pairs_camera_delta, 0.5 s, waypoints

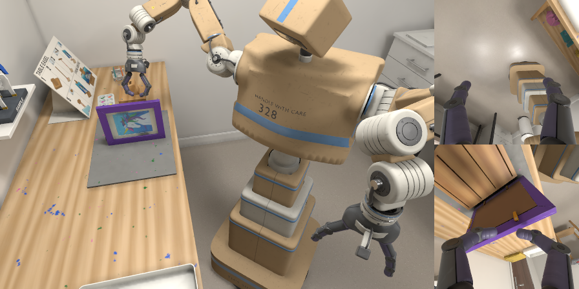R -325 -192 1160, -4 95 32, 92 16 -37, 30, tips 0 -23 130, 0 23 130. L 281 228 602, 0 74 67, -86 -35 38, 126, tips 0 75 146, 0 -74 147. Base. Camera 857, 0 -74 -67

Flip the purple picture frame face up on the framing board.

R: position x=-28 y=+23 z=-19 rotation rx=+19.2 ry=+44.1 rz=+23.7 grip=+1 thumb thumb_x=+0 thumb_y=-1 thumb_z=+0 index index_x=+0 index_y=+0 index_z=+0 | L: position x=-1 y=+0 z=+0 | base forward=+0 left=+0 turn_left=+0.0
